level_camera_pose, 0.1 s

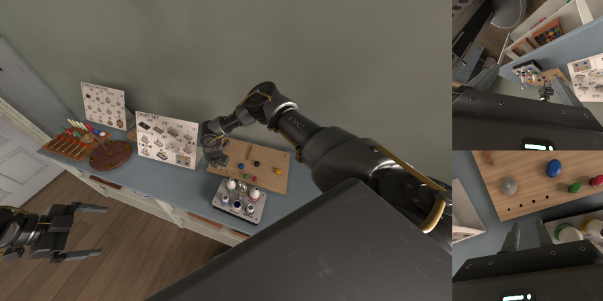R -34 689 476, 10 97 21, 91 0 -41, 34. L -374 495 114, 54 82 19, -33 0 94, 110. Base. Camera 814, 0 76 65, 100 0 0
R492672369510597521591500459034 L406624278554582519467500594110 B500500500

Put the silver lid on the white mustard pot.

R493676383506595529598500478034 L407624278554582519467500595110
